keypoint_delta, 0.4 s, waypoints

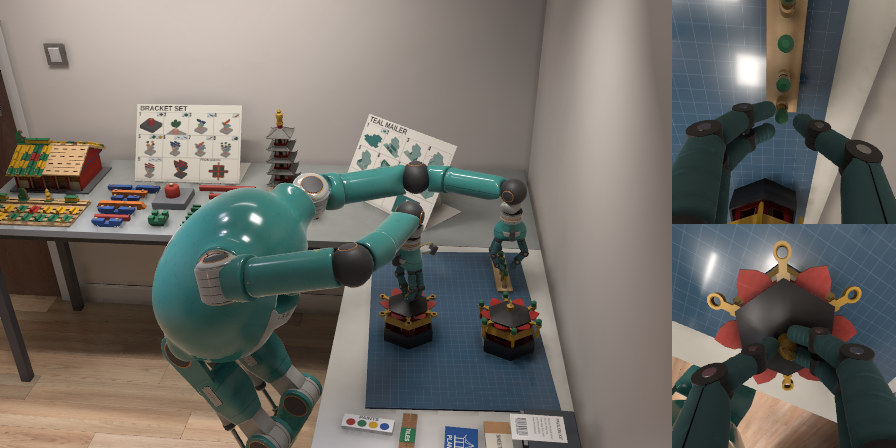R 151 1127 1585, 0 100 -2, 45 -2 -89, 9, tips 0 -13 146, 12 11 147, -12 14 147. L 452 1166 1770, 1 100 0, 100 -1 -7, 16, tips 0 17 146, 12 -16 146, -12 -16 147. Base. Camera 2008, -2 50 87, 100 3 0

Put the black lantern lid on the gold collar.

R500485500496501508504501492t500495500i500505500m500505500 L499518495484501501514500499t500491500i500507500m500509500 B500500500
